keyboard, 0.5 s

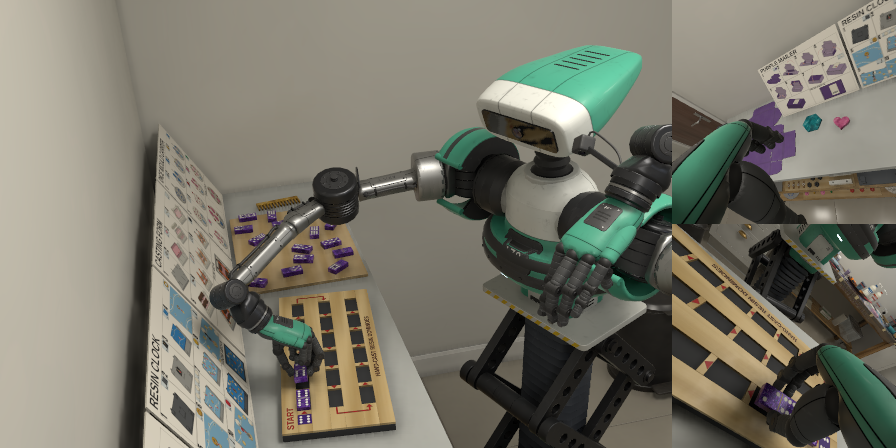R -137 940 1192, 8 99 -9, 99 -8 8, 21, tips 16 27 124, 24 64 126, 6 64 126, -10 43 56, -22 42 51. L 285 573 849, -3 100 -1, 83 3 55, 96, tips 15 12 123, 21 -106 124, 4 -106 125, -13 -107 122, -28 -104 102. Base. Camera 992, -3 46 89, 100 7 0

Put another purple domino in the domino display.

R> d1 f7 k1 x15
